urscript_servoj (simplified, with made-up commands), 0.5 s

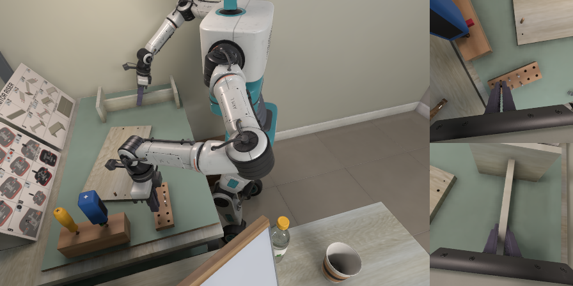R joints 92 20 -127 76 -89 37 30, 596 -104 799, 30 17 -94, 50 -87 0, 16. L joints 97 118 -115 124 76 -76 22, 213 503 849, 0 0 -100, 25 -97 0, 6. Torso joints 382. Base. Camera -105 863 1534, 20 -69 -69, -97 -25 -4
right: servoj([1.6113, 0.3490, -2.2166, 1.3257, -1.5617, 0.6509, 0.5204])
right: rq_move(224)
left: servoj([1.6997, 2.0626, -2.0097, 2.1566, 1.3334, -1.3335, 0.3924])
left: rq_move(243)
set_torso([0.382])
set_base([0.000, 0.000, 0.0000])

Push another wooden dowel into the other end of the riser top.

right: servoj([1.6063, 0.3497, -2.2124, 1.3195, -1.5527, 0.6512, 0.5098])
right: rq_move(255)
left: servoj([1.7658, 1.7080, -2.0651, 2.1989, 1.3687, -1.3451, 0.7757])
left: rq_move(255)
set_base([0.000, 0.000, 0.0001])
